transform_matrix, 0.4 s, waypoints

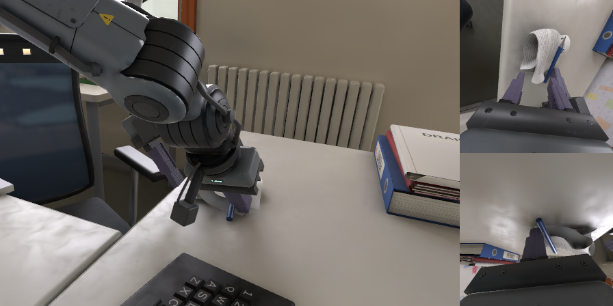R 553 -70 20, 26 56 -79, -96 22 -17, 0. L 460 -59 55, 58 -2 -82, 82 -4 58, 49. Base. Camera 599 -557 291, -14 92 -36, 98 18 7
right matrix: -0.077 -0.962 0.262 0.553 -0.801 0.216 0.558 -0.070 -0.593 -0.167 -0.788 0.020; gripper: 0.000
left matrix: 0.045 0.817 0.575 0.460 0.999 -0.041 -0.021 -0.059 0.006 0.575 -0.818 0.055; gripper: 0.049
base: 0.000 0.000 0.000

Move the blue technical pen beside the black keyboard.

right matrix: -0.078 -0.962 0.261 0.552 -0.802 0.216 0.557 -0.070 -0.592 -0.166 -0.789 0.019
left matrix: 0.009 0.818 0.575 0.468 1.000 -0.011 0.000 -0.061 0.006 0.575 -0.818 0.049
base: 0.000 0.000 -0.001
